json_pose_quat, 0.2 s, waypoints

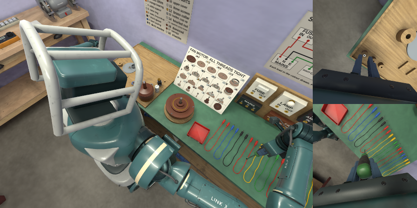R 401 -508 272, 0 0 -100, 89 -46 0, 29. L 344 659 59, 0 0 -100, 45 -90 0, 17. Base. Camera -10 -288 928, 36 37 -85, 67 -74 -3
{"right": {"position": [0.401, -0.508, 0.272], "rotation": [0.001, -0.853, -0.522, 0.001], "gripper": 0.029}, "left": {"position": [0.344, 0.659, 0.059], "rotation": [0.001, -0.973, -0.229, 0.001], "gripper": 0.017}, "base": [0.000, 0.000, 0.000]}

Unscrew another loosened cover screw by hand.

{"right": {"gripper": 0.000}, "left": {"position": [0.339, 0.638, 0.073], "rotation": [0.001, -0.987, -0.161, 0.000]}}
